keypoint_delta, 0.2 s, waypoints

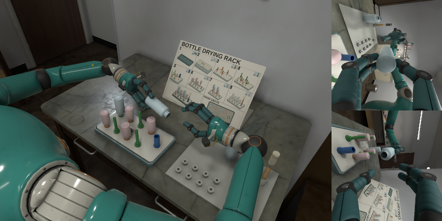R 82 538 586, -77 8 63, -4 -100 8, 51, tips 0 -35 145, 12 34 147, -12 33 146. L -49 531 666, 72 20 -67, 9 -98 -19, 32, tips 0 25 145, 12 -25 147, -12 -23 147. Base. Camera 1508, 1 66 75, 100 -1 0

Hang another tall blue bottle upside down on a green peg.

R522484496523552486505549513t500499500i500502500m500502500 L486475503483565498479532507t500486495i500512497m500511497
